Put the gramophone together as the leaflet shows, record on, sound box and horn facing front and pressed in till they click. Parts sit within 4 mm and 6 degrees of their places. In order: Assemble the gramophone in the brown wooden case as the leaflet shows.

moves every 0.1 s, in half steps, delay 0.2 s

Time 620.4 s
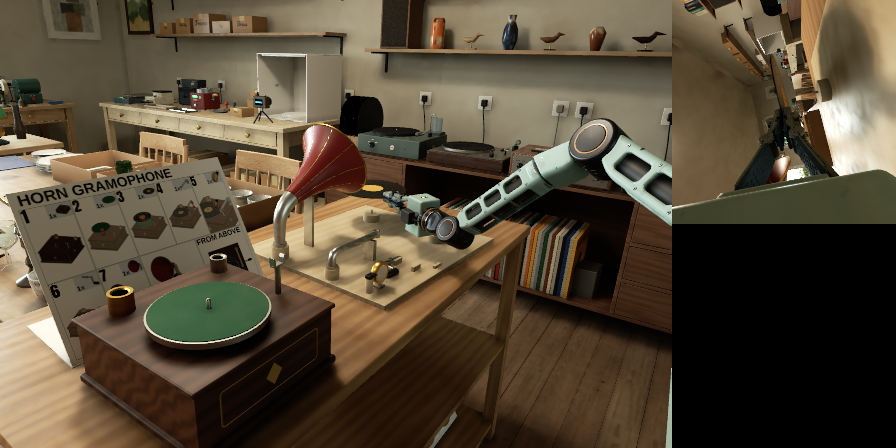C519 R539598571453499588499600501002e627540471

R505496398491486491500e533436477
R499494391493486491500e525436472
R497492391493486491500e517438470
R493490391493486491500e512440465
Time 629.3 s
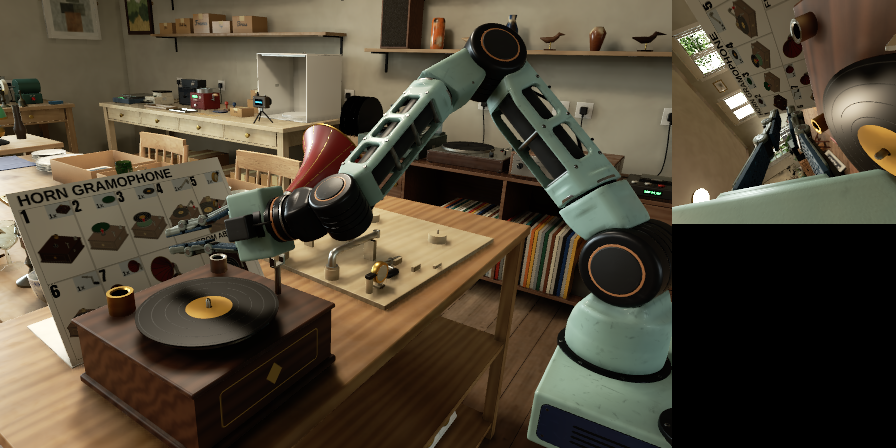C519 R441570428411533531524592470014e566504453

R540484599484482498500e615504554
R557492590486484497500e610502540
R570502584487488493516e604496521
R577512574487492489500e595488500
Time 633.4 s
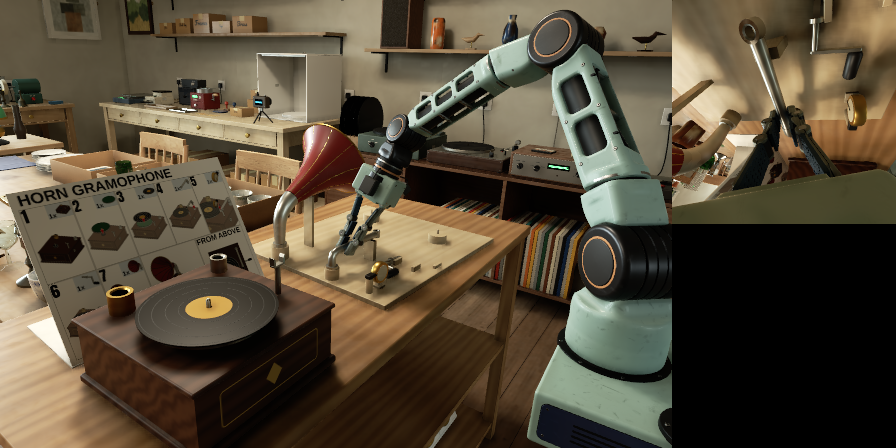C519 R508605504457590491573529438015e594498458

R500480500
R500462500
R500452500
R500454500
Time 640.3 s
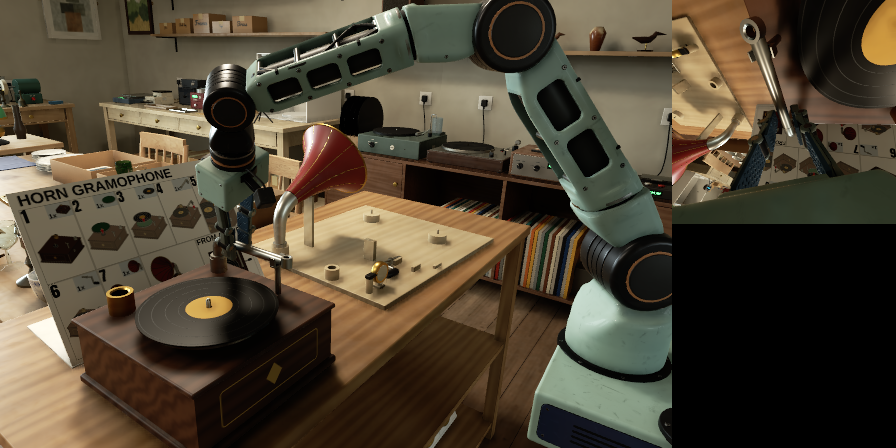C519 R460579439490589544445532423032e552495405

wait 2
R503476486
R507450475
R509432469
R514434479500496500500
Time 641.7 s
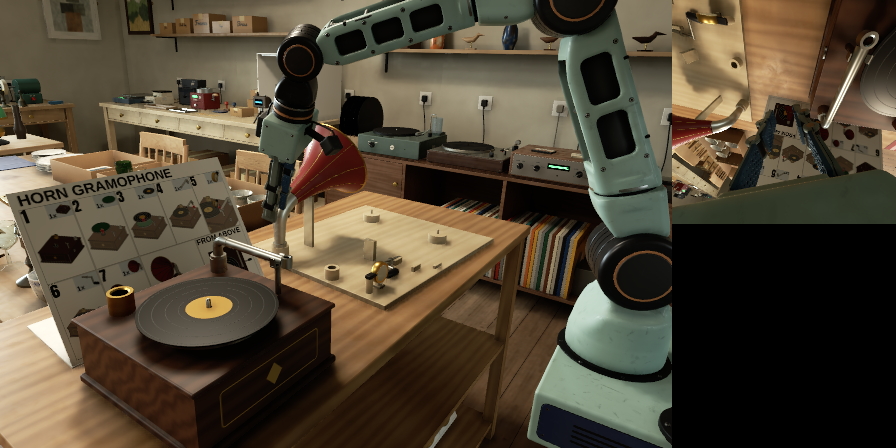C519 R477569459478593530477525406032e574484413

R527544533489464493500
R527544527489464493507
R530544523488464495500
R536544518486464497500
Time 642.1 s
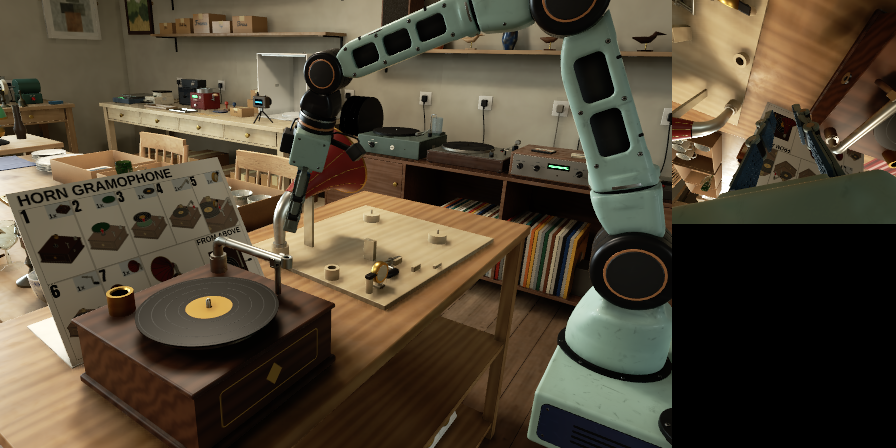C519 R482578467476596516504517402032e575484420

R542542519486464499500
R548536519488464501500
R558534522488464503500
R566530525485464504500
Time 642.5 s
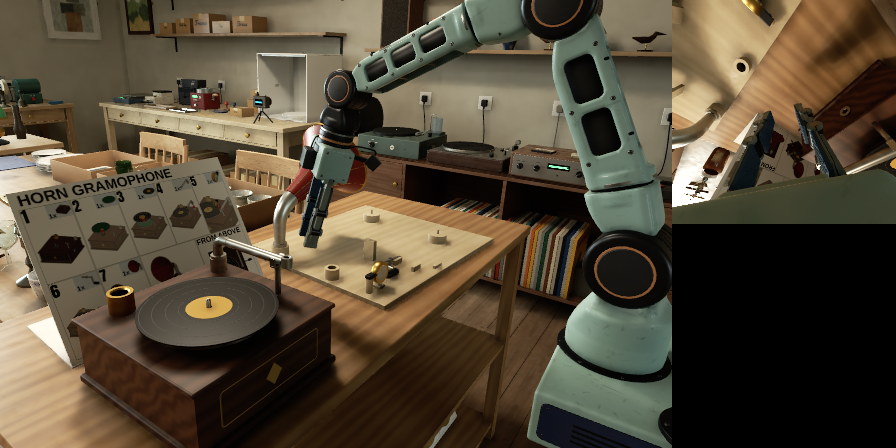C519 R492587471475597499531507405039e578485427

R575524530487464505500
R581520533489464507500
R583518533489466509500
R579514532489468509500
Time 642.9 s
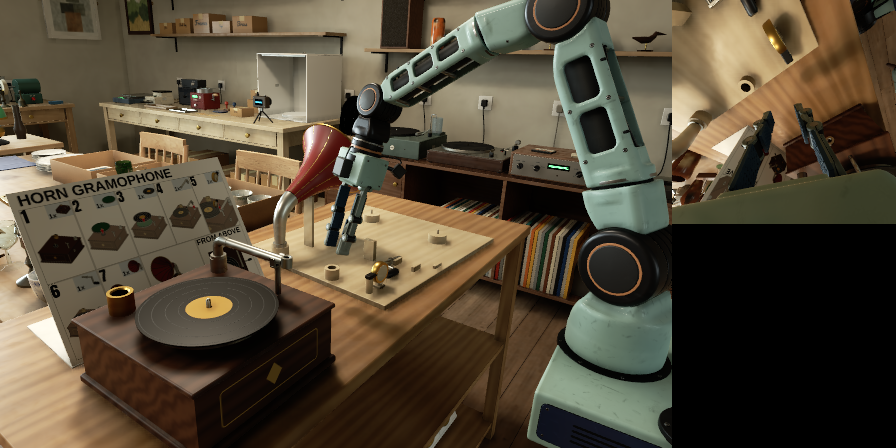C519 R508593478473595483556501417039e584486435

R569512527491472507500
R556508522493478505500
R542508517496484504500
R531504513498488504500
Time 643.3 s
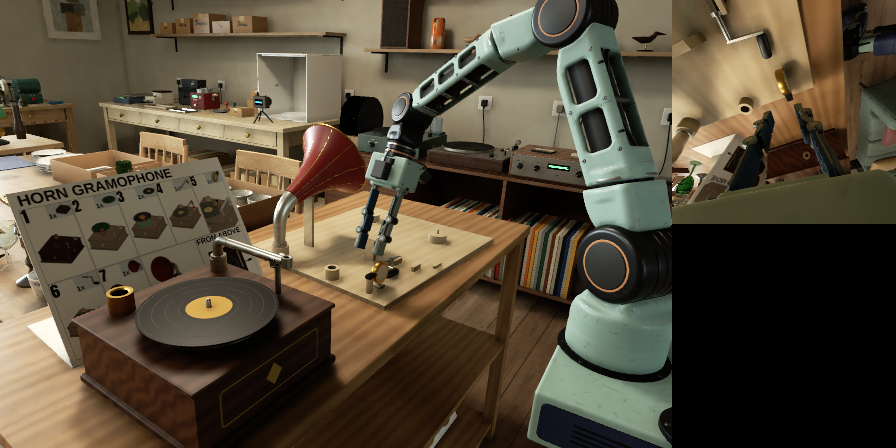C519 R523595484472591470572500430039e589489443

R517502506
R506502503
hold
hold
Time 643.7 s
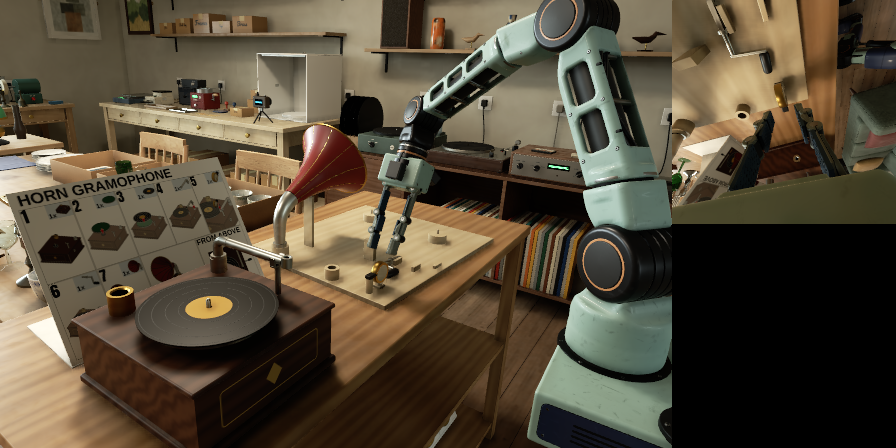C519 R527596486472590468575500434039e591489445

R493516493500498498494
R487532489498498500490
R485540486
R487538487
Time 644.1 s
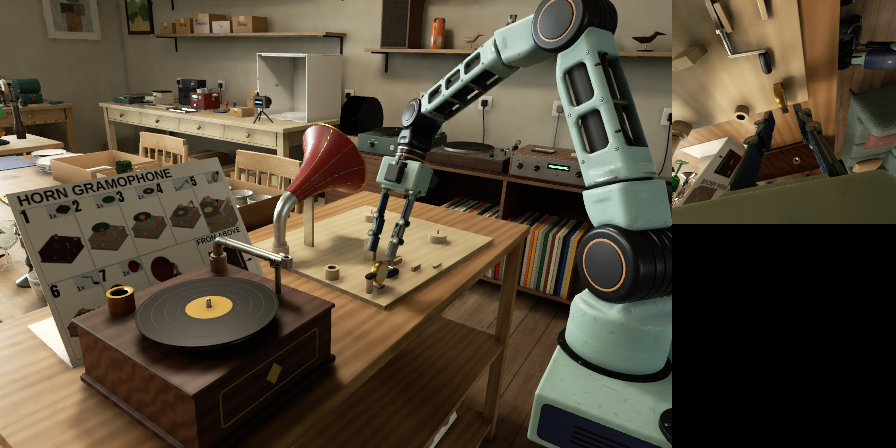C519 R526599485472590467576499435028e590491446

R487532489
R489526491500500498500
R493520491
R494516495
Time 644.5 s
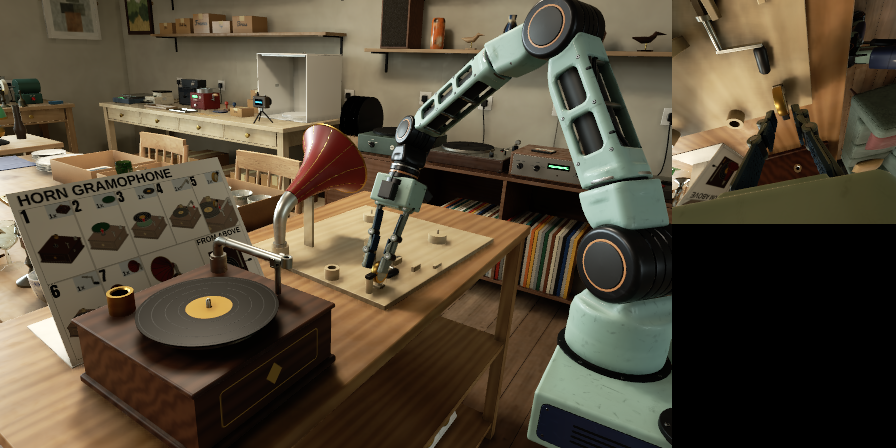C519 R523607482473590466576499435029e587493449

R498508498
hold
hold
R500500500500500500471
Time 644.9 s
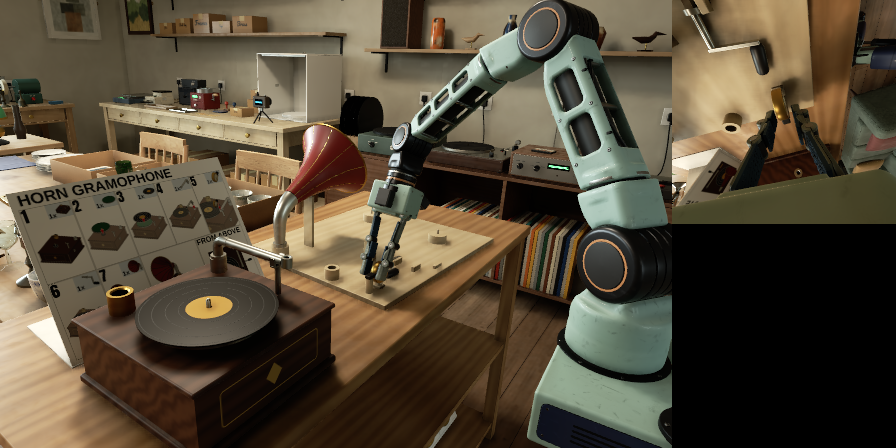C519 R522609481473590467576499435029e587493450

R500500500
hold
hold
hold
hold
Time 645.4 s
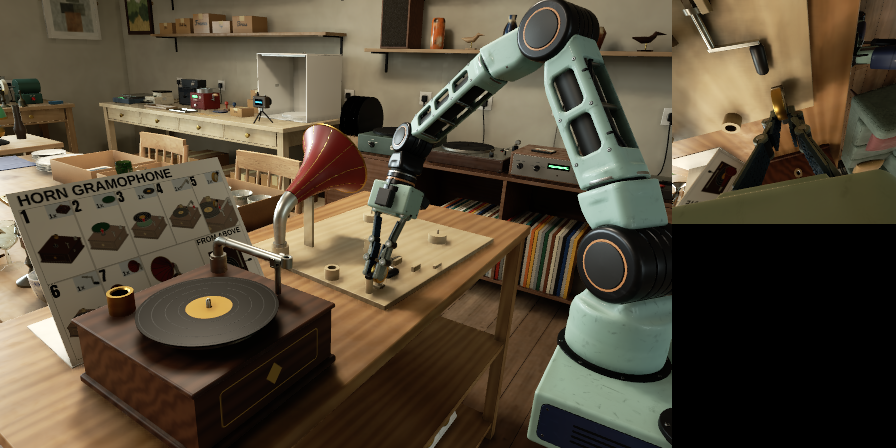C519 R523609481473590467576499435014e587493450

R500496500
R500480500
R500462500
R500454500
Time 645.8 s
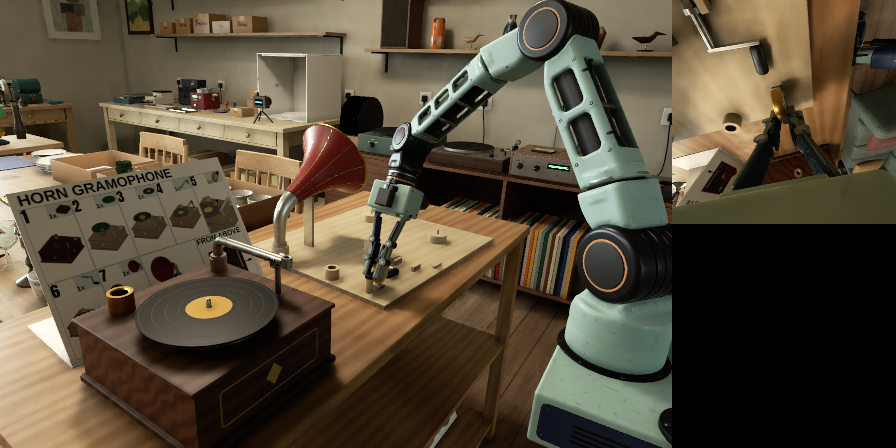C519 R523609481473590466576499435013e587493450

R500454500
R500464500
R500476500
R500488502
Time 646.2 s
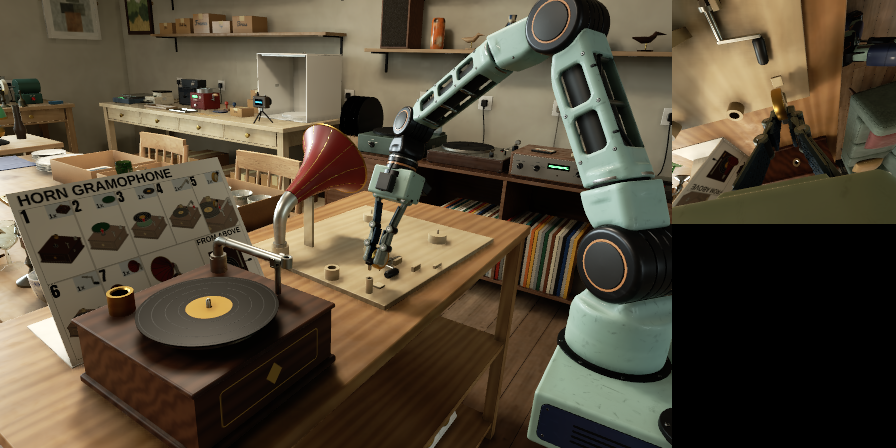C519 R522599481473590467576499435013e588490445

R500496500
R500500500
hold
hold
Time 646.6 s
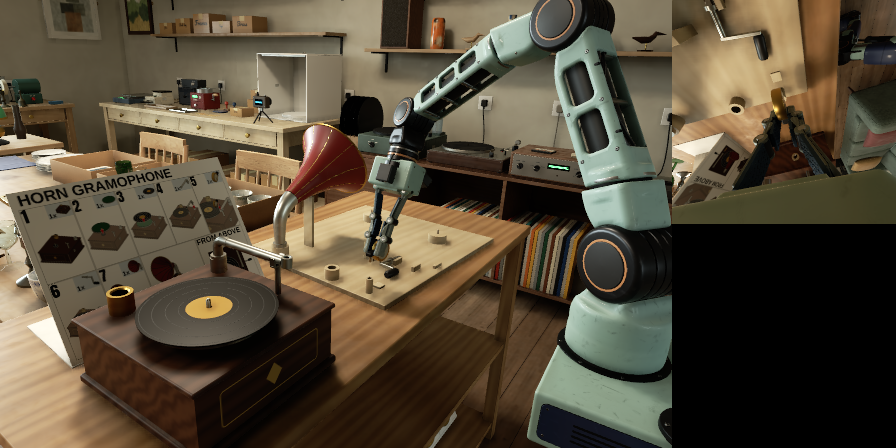C519 R522596481473590466576499435013e589489444

Re513502507
Re526504517
Re530506521
R500500500e532508521
Re532510523
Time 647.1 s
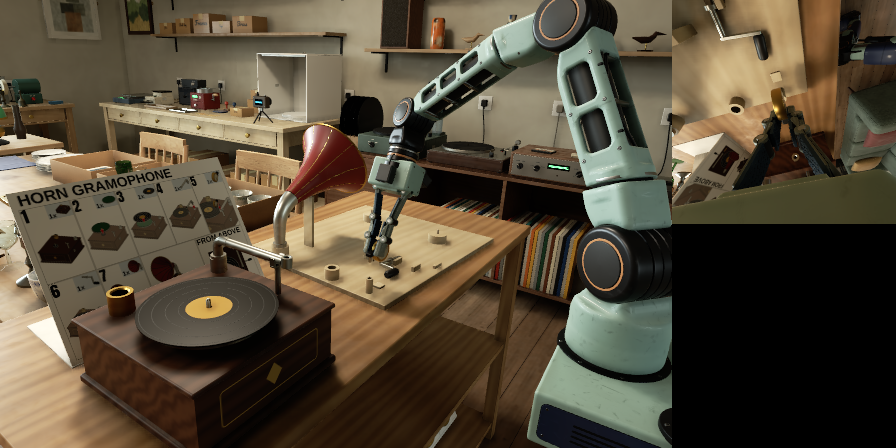C519 R522596481473590467576499435013e593490447

R500500500e534512524
Re533514526
Re533516526
R500500498e533518526
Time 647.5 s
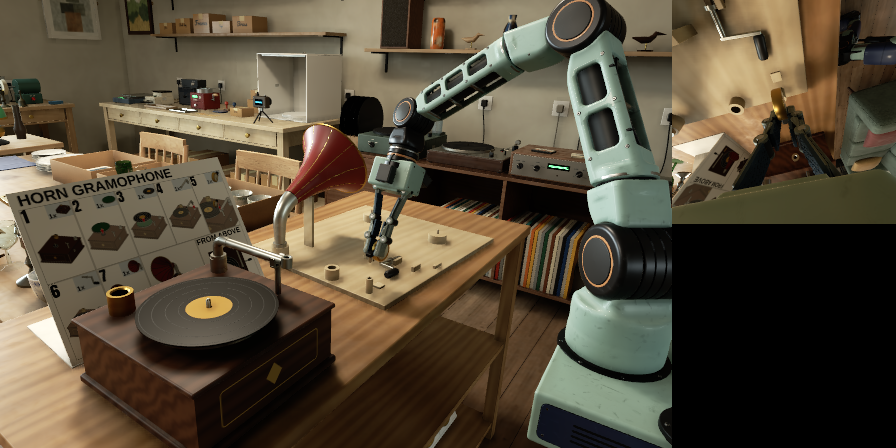C519 R522596481473590467576499435013e600493452

R481496486500508500500e517506508
R457488467500520500500
R435480451502528498500
R425476444502534496500
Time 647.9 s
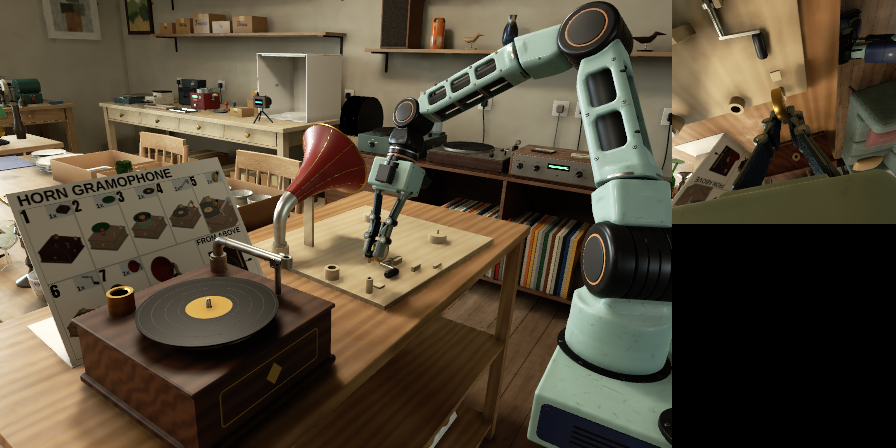C519 R520596479472590468573499432013e604494454

R424476444500538496500
R424476444500538498500
R431478448500538498500
R439478451498538496500
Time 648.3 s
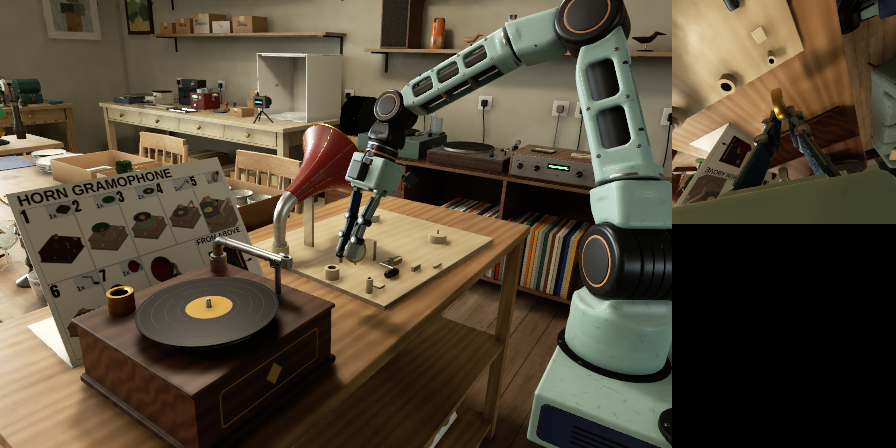C519 R504591467467592477552497415013e595488443

R448480458499536494500
R454482463499536492500
R467484468499536490500
R477482471499536490500
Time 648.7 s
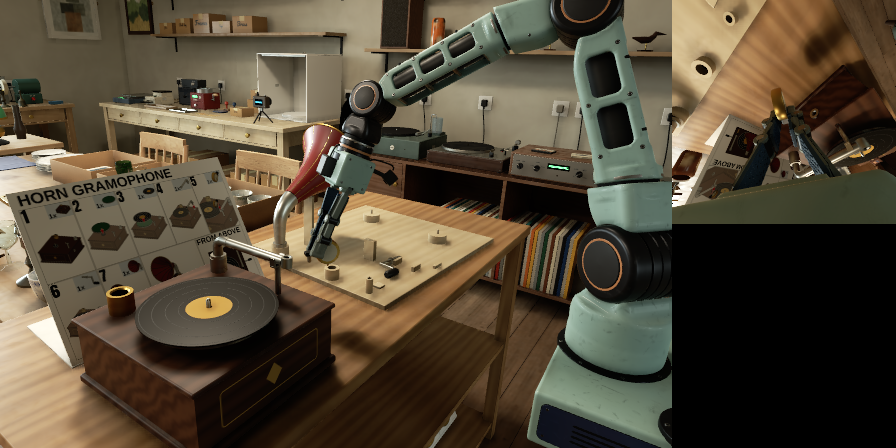C519 R491586456466593486526495404013e588485434

R487480470501538492500
R495480469503538492500
R502476462503538494500
R503472456504536496500
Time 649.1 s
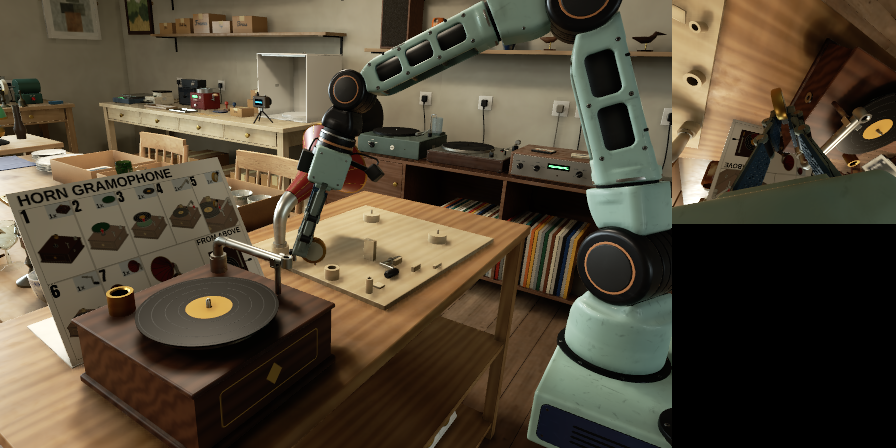C519 R486582450471595496498495400013e585483426

R504468446506536501500
R503464438507536507500
R501464434507534509500
R497464433507532511500
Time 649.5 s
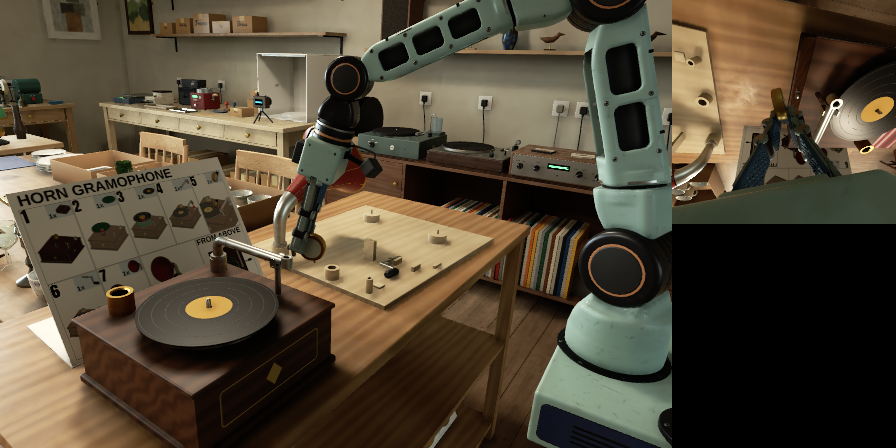C519 R487576439472596508470499405013e589480413

R496468441505528513500
R497472449505522511500
R498478462503516508500
R497484472501512506500
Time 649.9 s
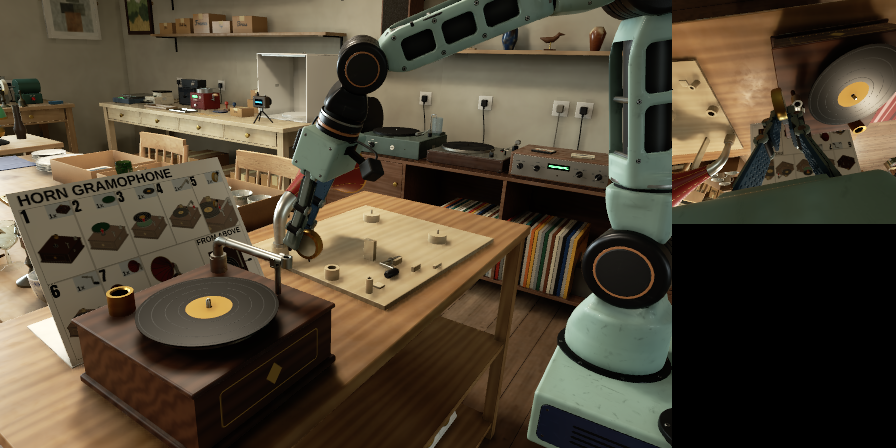C519 R487569425467592520449500414013e595478405

R500490482500508504500
hold
R500500500500500500500
hold
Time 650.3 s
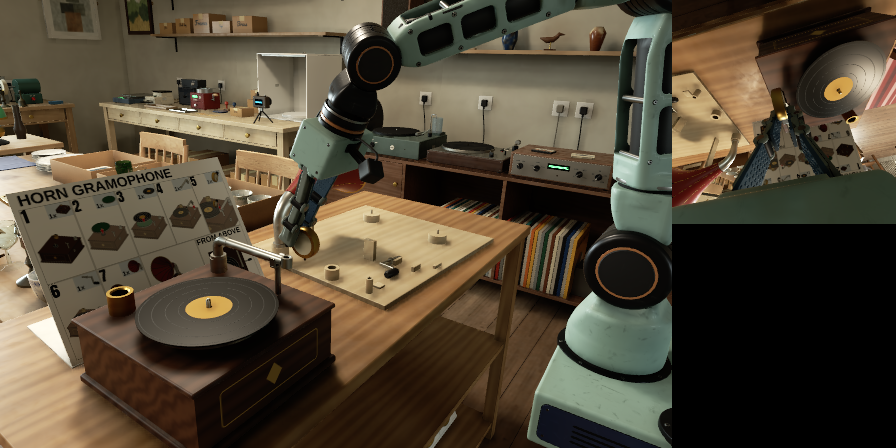C519 R487566420465590524442499419013e596478403

hold
R500502502
R500508502
R500510502
R500510502
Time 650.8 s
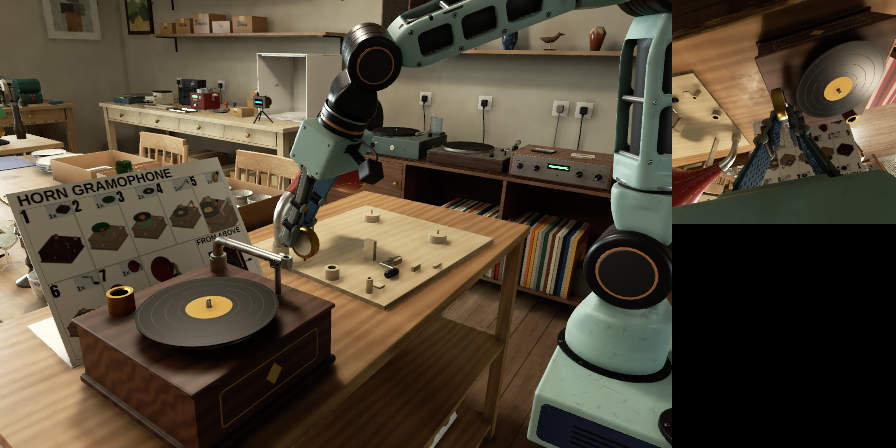C519 R486567420465591524442499418013e596478403

R500510500
R500512500500500498500
R500510500
R500510500
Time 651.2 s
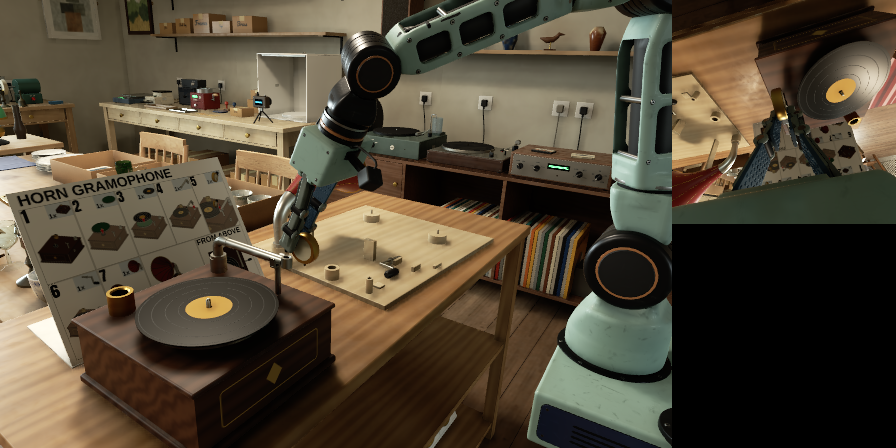C519 R486569420465591524442500418013e595478404

R500510500
R500510500
R500510500
R500510500
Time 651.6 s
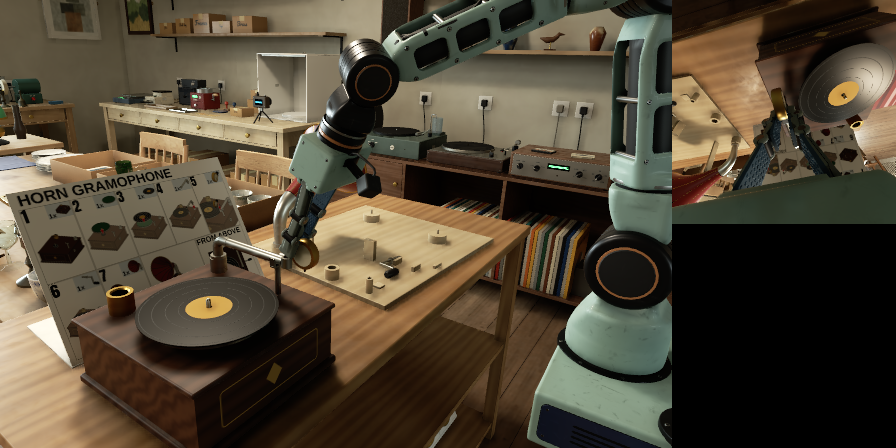C519 R486571420466591524442500418013e594478405

R500510500
R500510500
R500510500
R500510500
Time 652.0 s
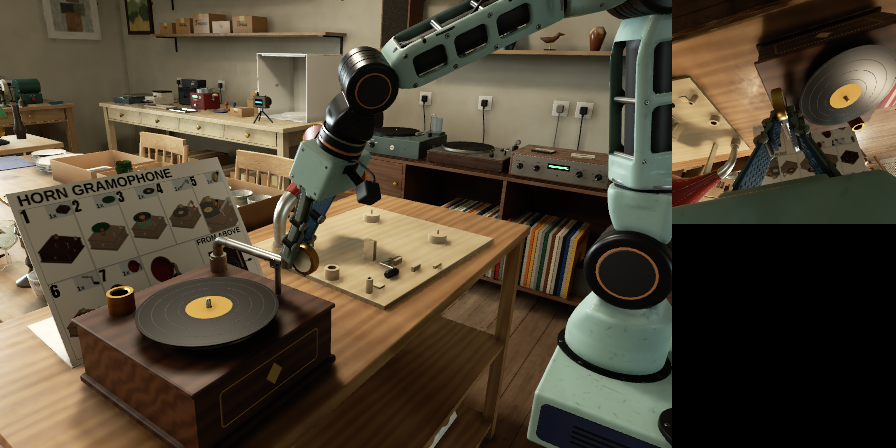C519 R486574420466591524442500418013e593478405

R502514500
R502518500
R500522500
R500526500
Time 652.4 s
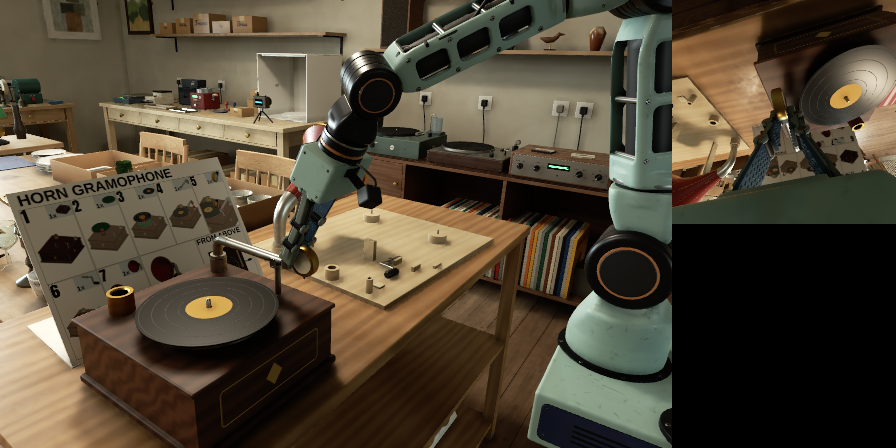C519 R486574420464590525442499418013e593478405

R500526500
hold
R500522502
R500518502
R500514502
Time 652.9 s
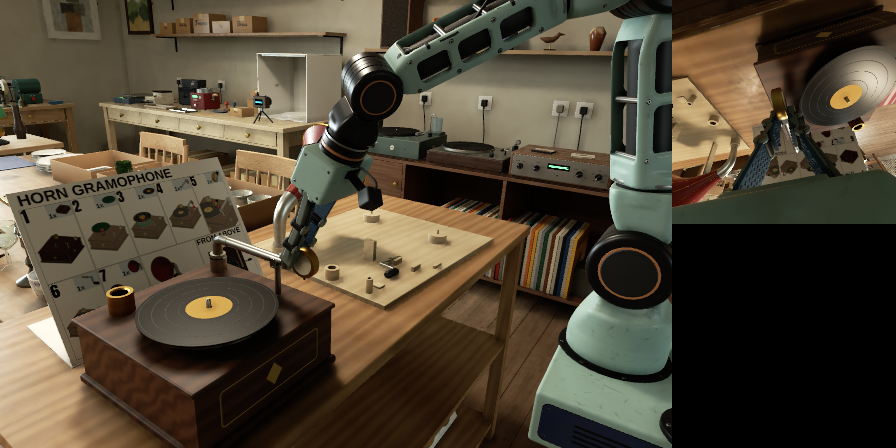C519 R486574420464590525442500418013e593478405

R500508500
R500504500
R500498500
R500494500
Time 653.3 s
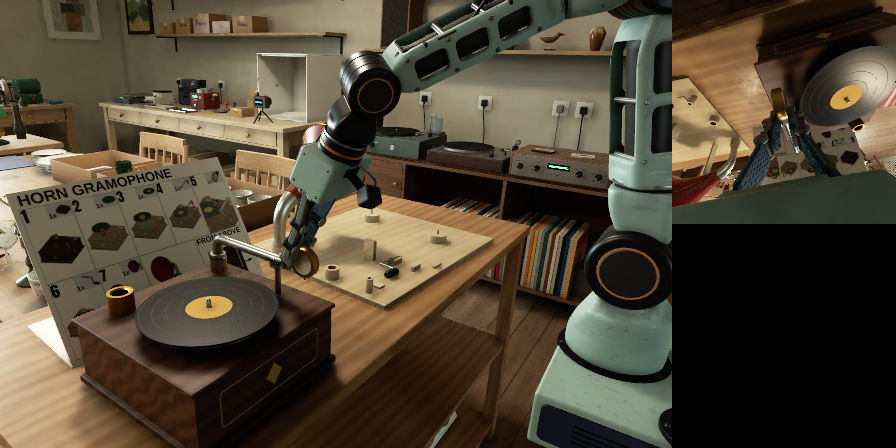C519 R486574420465591524442500418013e593479405

R500492500
R500494500502500502500
hold
R500498500
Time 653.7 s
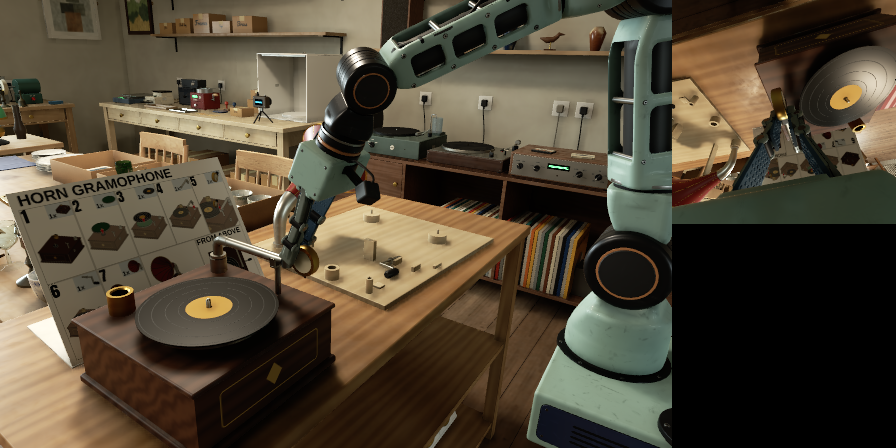C519 R486573420466591524442500418013e593478405

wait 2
R500502500
R500506500502500502519
hold
R502500500500502500500
